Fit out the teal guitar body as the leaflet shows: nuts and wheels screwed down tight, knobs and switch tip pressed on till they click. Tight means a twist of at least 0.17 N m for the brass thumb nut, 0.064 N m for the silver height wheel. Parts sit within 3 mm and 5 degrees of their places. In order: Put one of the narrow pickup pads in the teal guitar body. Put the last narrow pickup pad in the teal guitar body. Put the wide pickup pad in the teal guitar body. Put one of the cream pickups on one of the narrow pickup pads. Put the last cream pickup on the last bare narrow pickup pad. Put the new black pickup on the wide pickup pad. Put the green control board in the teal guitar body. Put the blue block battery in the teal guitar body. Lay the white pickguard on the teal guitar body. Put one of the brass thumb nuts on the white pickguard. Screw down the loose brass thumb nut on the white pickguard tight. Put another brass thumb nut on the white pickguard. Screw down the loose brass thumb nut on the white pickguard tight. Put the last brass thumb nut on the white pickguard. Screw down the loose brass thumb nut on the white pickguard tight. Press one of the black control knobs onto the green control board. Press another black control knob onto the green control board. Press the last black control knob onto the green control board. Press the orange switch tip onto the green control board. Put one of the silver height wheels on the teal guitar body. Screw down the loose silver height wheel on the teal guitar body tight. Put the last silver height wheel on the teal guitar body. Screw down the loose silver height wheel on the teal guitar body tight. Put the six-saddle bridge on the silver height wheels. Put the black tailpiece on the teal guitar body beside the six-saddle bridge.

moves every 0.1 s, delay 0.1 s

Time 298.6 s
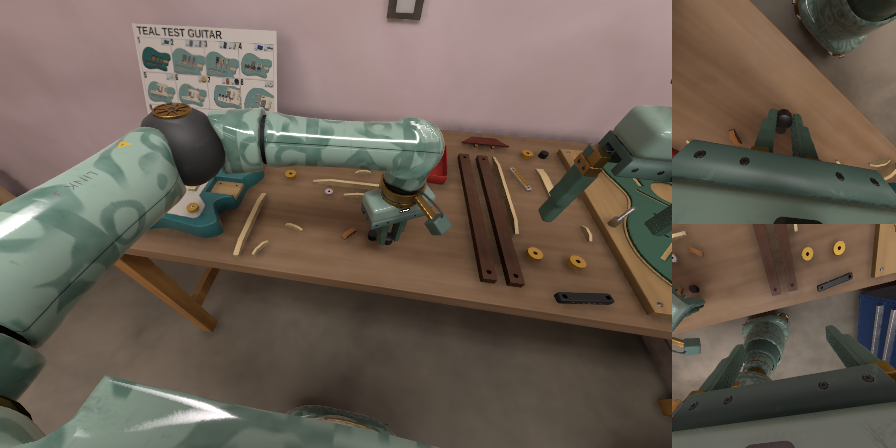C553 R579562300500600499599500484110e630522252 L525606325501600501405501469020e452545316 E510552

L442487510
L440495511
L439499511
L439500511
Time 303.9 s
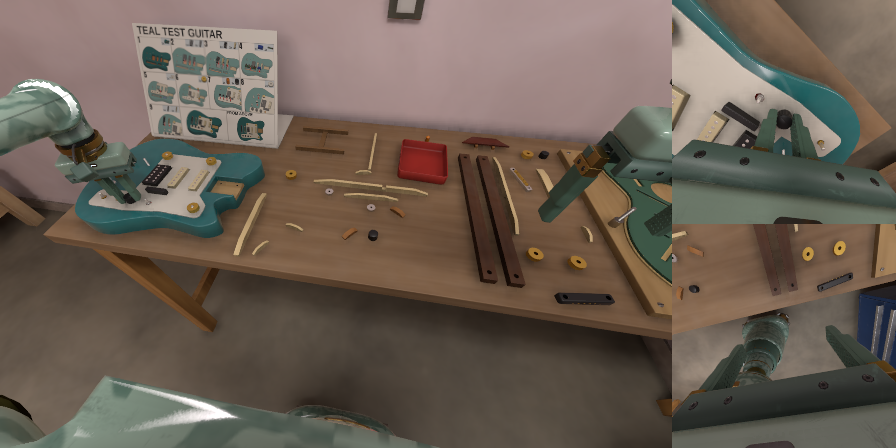C553 R579562300500600499599500484110e631522251 L381611354500600500405500470020e376545282 E510552

L500499500
hold
L501499500500500500515
L501499500500500500508
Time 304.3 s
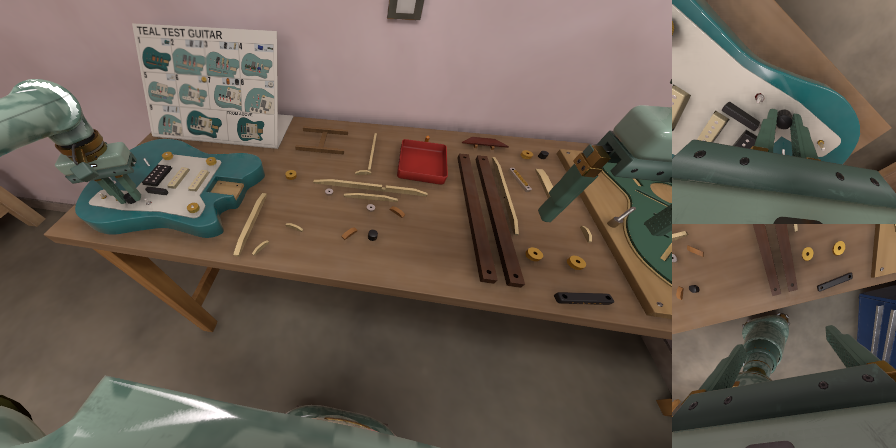C553 R579562300500600499599500484110e631522252 L381611354501600500405501470020e376545282 E510552

hold
hold
L502493499
L505481498
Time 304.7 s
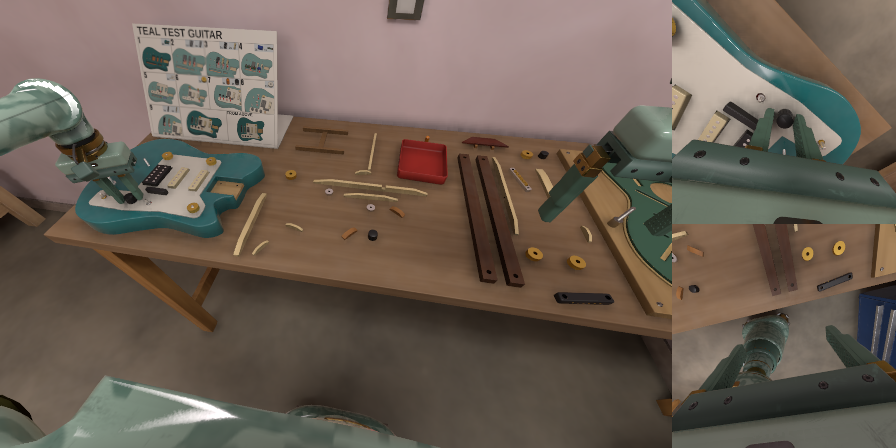C553 R579562300500600499599500484110e631522252 L381611354501600500405501470028e376545282 E510552

L517475497
L536479495
L552486494
L558494493
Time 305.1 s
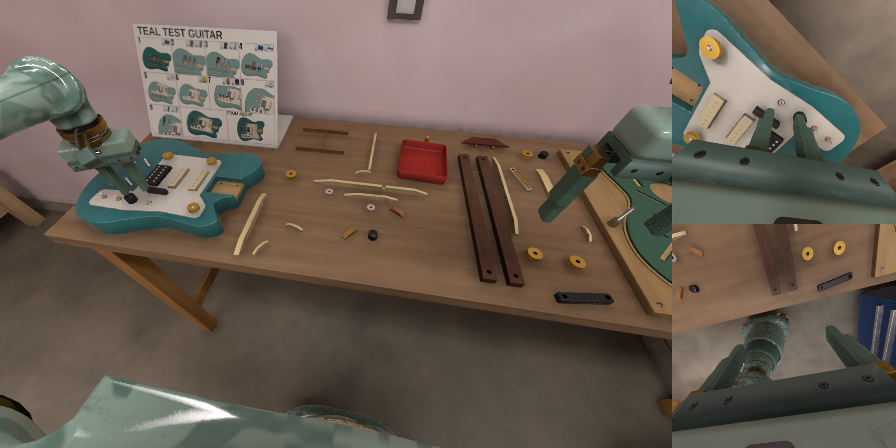C553 R579562300500600499599500484110e631522252 L392602353500600501405501470028e375543281 E510552

L559498493
L560500492
L560500492e515500519
L560500492e519497523
